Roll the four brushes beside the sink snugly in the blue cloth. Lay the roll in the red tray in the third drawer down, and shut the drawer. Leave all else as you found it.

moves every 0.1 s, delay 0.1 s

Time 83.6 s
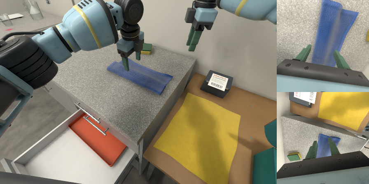C547 R546556359500600500488500401036e572522290 L489580366502599513557488581075e431541310 E507547

hold
L501508502499500503513
L502515503497500506500
L503518504497500507500
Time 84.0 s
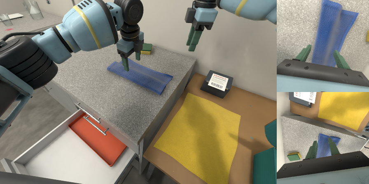C547 R546556359500600500488500401036e573522290 L490582367499599512558491581082e434542310 E507547

L502517504497500507500
L501519503498500505500
L501521502499500503500
L500524502
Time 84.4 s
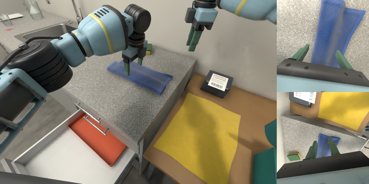C547 R546556359500600500488500401036e572522290 L490590368491599508558499581088e441545310 E507547

L501525501500500501500
L500520500
L500512500
L500505500
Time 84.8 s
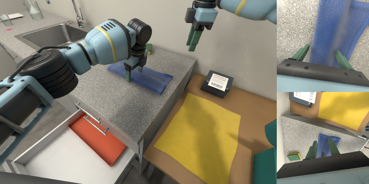C547 R546556359500600500488500401036e572522290 L490599368489599508558500581088e442549310 E507547

hold
hold
L500501500500500500480
hold
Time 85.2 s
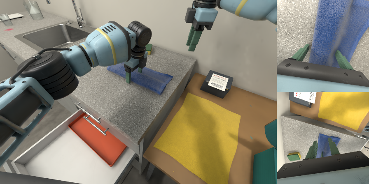C547 R546556359500600500488500401036e572522290 L491600368489599508558500581088e442550310 E507547

hold
hold
hold
hold
hold
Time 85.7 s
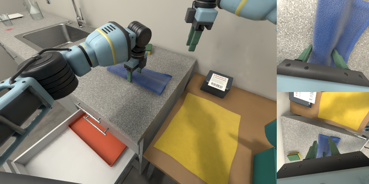C547 R546556359500600500488500401036e572522290 L491600368490599508558500581068e442550310 E507547

hold
hold
hold
hold
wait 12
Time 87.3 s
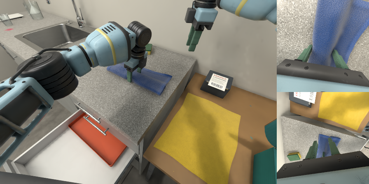C547 R546556359500600500488500401036e572522290 L491600368490599508558500581068e442550310 E507547

hold
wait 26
L500500500499500500490
L500500500499500500490
L500500500500500500490
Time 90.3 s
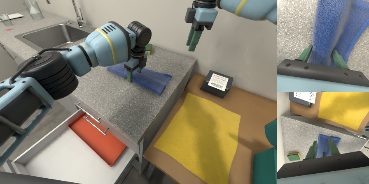C547 R546556359500600500488500401036e572522290 L491600368490599507558500581058e442550310 E507547

hold
hold
L500501500500500500497
hold
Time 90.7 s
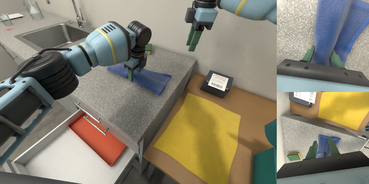C547 R546556359500600500488500401036e572522290 L491600368490599508558500581049e442550310 E507547

hold
L500501500500500500490
hold
hold
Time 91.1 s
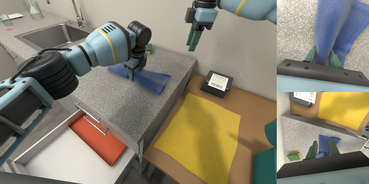C547 R546556359500600500488500401036e572522290 L491600368490599508558500581040e442550310 E507547

hold
L499501500500500500490
L499501500500500500490
hold
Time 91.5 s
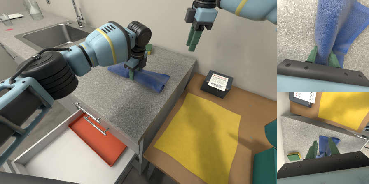C547 R546556359500600500488500401036e572522290 L491600368490599508558499581033e442550310 E507547

L500502500
hold
L500502500499500500496
L500502500499500500509
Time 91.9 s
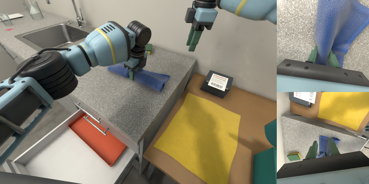C547 R546556359500600500488500401036e572522290 L491600368490599508558499581033e442550310 E507547

Le500497500
hold
hold
hold
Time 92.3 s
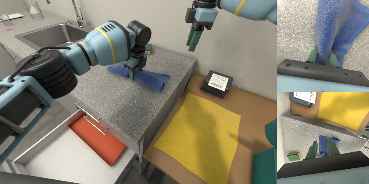C547 R546556359500600500488500401036e572522290 L491600368490599507558500581034e442549310 E507547

L500494500500500501507
L499485500501500500500
L496473497504500497500
L491464492507500495500
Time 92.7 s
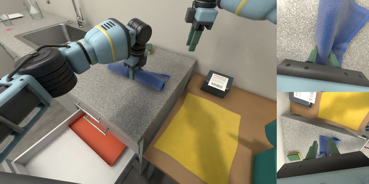C547 R546556359500600500488500401036e572522290 L490595368490599509558499581033e438546310 E507547

L487461489509500494500
L485463488509500493500
L479470485507500494500e456491495
L472478482505500495500e453493492
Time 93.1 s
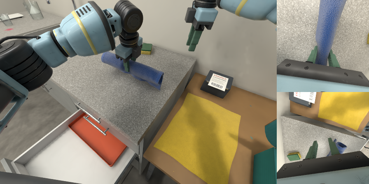C547 R546556359500600500488500401036e572522290 L484580363500598522557482580033e420542309 E507547

L463488478504500497500
L457495475503500498500
L455498474502500498500
L454501473502500498500
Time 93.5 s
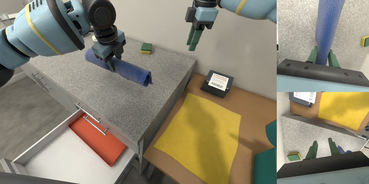C547 R546555359500600500488500401036e572522290 L468574353504596529556474579033e397542303 E507547

L453501473502500498500
L452500473502500498500
L453501474502500498500e453502462
L453501474502500498500e455499457
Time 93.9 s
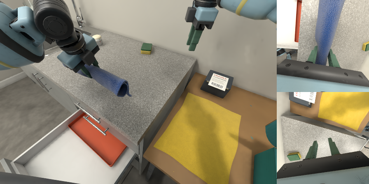C547 R546556359500600500488500401036e572522290 L448574341507594533555469577033e375545288 E507547

L453500473502500498500
L454500473502500498500
L454501474503500498500
L456504475503500498500
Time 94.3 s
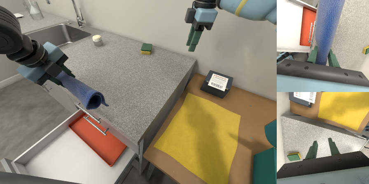C547 R546556359500600500488500401036e573522290 L427575330510593536554464576033e358545266 E507547

L461509476503500498500
L466515478502500498500
L471524481500500499500
L477532483498500501500
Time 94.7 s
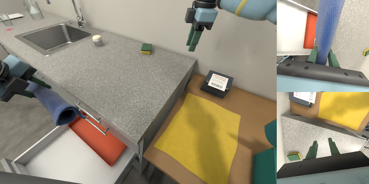C547 R546556359500600500488500401036e573522290 L411580320513591540553460575033e350544242 E507547

L483540485497500502500
L488546487497500503500
L491550488497500502500
L493552488497500502500
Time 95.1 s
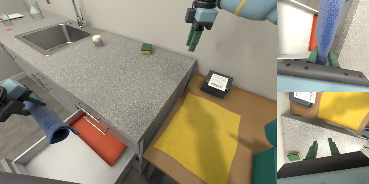C547 R546556359500600500488500401036e573522290 L404599314510593536555465576033e349543235 E507547

L493553489497500502500
L494553489497500502500
L494553489497500503500
L495553490497500503500
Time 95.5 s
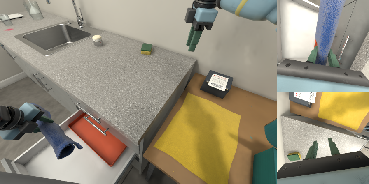C547 R546556359500600500488500401036e573522290 L401622309507595532556470577033e349545238 E507547

L497552494
L499551496
L501551498501500499500
L502551501502500499500
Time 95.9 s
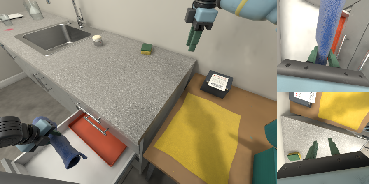C547 R546556359500600500488500401036e573522290 L400645306506595530556472578033e351553245 E507547

L503551502502500499500e509524523
L504550502502500499500e511524524
L504548504502500499500
L504548503502500498500
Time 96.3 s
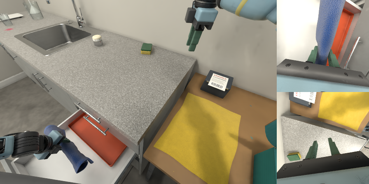C547 R546556359500600500488500401036e572522290 L401668307507594532556469577033e355564255 E507547

L507543506502500498500
L509535511503499498500
L512527516503499498500
L514521519504500498500
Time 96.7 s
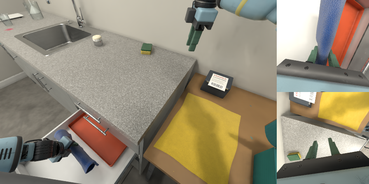C547 R546556359500600500488500401036e573522290 L405686311510593536554465576033e362576261 E507547

L515516522505500497500
L515515521505500497500
L516513522505500496500
L515512521506500496500
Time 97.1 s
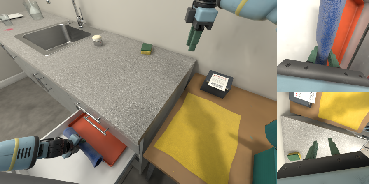C547 R546556359500600500488500401036e572522290 L411693320514590542553457573033e369585265 E507547

L514510520506500496500
L514510519505500497500
L514509519503500498500
L513509517
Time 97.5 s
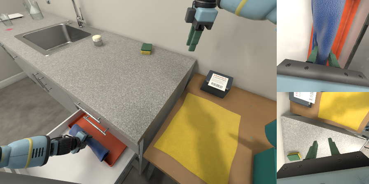C547 R546556359500600500488500401036e572522290 L417698329519585548550449570033e375592267 E507547

L511507516
L509506514
L509506513
L509506512
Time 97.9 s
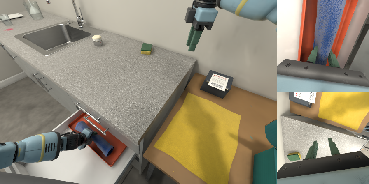C547 R546556359500600500488500401036e572522290 L422701335519585549550449570033e382595272 E507547

L505504507
L501501502
hold
hold
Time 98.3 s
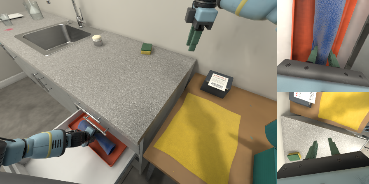C547 R546556359500600500488500401036e572522290 L424703338519585549550449570033e384596273 E507547

hold
hold
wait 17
L500500500500500500510
L500500500500500500505
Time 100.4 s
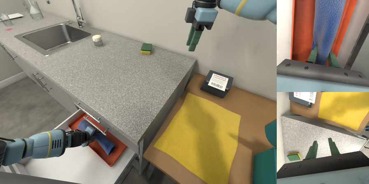C547 R546556359500600500488500401036e572522290 L424703338519585549550449570038e384596273 E507547

hold
hold
L500499500500500500514
hold
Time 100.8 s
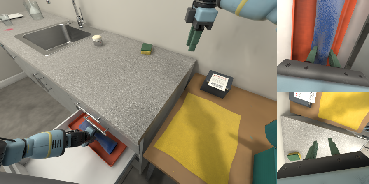C547 R546556359500600500488500401036e572522290 L424703338519585549550449570039e384596273 E507547

L500496498
L498488493
L495482489
L494481488
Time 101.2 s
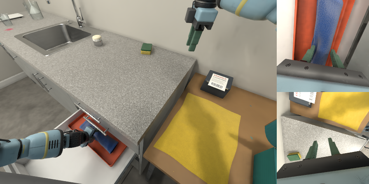C547 R546556359500600500488500401036e572522290 L423698335519585549550449570052e379593271 E507547

L492481485500499501500
L485479481500497504500e478483488
L477477477501494507500e477481485
L472476473501493509500
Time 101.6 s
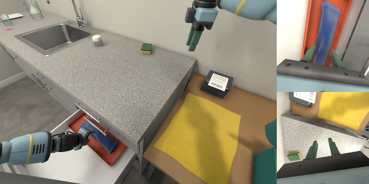C547 R546556359500600500488500401036e572522290 L417689327512586550550451572052e370586266 E507547

L469477471501492511500
L468477470501491511500
L468478470502491511500
L468480469502491512500
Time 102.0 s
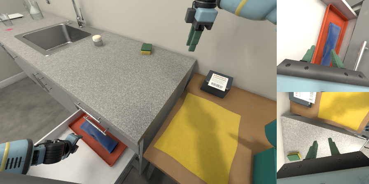C547 R546556359500600500488500401036e572522290 L403678314491585552548458577052e361578257 E507547

L469483466501493510482
L469487463
L469492460499500501500
L470495458
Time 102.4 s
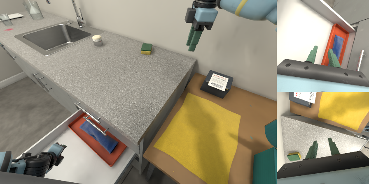C547 R546556359500600500488500401036e572522290 L389672298481583552547461580034e354568248 E507547

L471497457
L471498457499501499500
L470498457
L470498457499501500500
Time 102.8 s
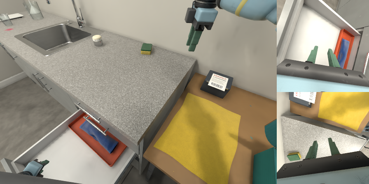C547 R546556359500600500488500401036e572522290 L376671280482584551547462579034e350557240 E507547

L471498457499501500500
L470498457498501499500
L470498457
L471499458499501500500
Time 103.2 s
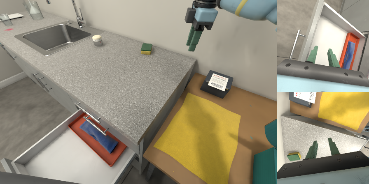C547 R546556359500600500488500401036e572522290 L363670261483585550548463579034e349550237 E507547

L475503461499501500500
L481511468498502499500
L488519476497504498500
L493526483495505498500
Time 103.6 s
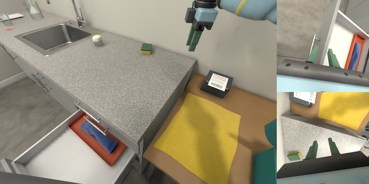C547 R546556359500600500488500401036e572522290 L355674247487587548550464579034e349552236 E507547

L497530486495505498500
L500533488495505497500
L501529491495504498500e505525505
L500515496e503513504
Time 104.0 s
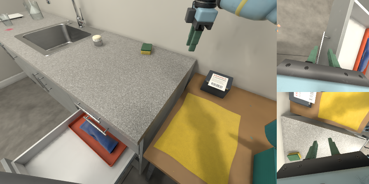C547 R546556359500600500488500401036e573522290 L354687241493590542555468577034e351563237 E507547

L500503500499501500500
hold
hold
L499513507
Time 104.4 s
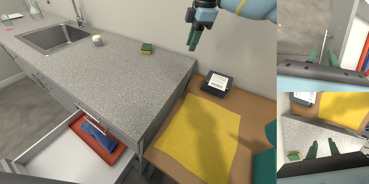C547 R546556359500600500488500401036e572522290 L354688241494591541556469577034e351564237 E507547

L498525513
L499526513
L499520510
L499517508
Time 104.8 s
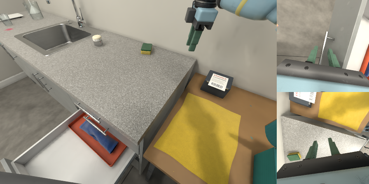C547 R546556359500600500488500401036e572522290 L354698246494591541556469577034e354573238 E507547

L499514507
L500509504
L500503501
hold
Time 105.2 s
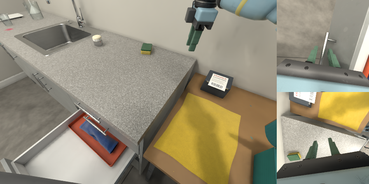C547 R546556359500600500488500401036e572522290 L354702248494591541555469577034e355576238 E507547

L499499499501500500466
hold
L500500500500500500500
hold
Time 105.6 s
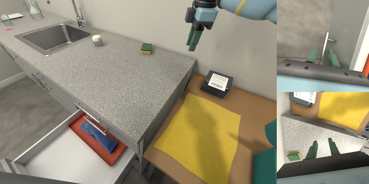C547 R546556359500600500488500401036e572522290 L353702248494591542555468577034e355577238 E507547

hold
hold
hold
hold
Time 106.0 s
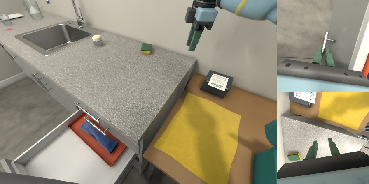C547 R546556359500600500488500401036e572522290 L354702248494590542556468577012e355576238 E507547

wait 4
L503501505500500500500
L509501512501500499500
L517501524503500497500
L524501534505500496500
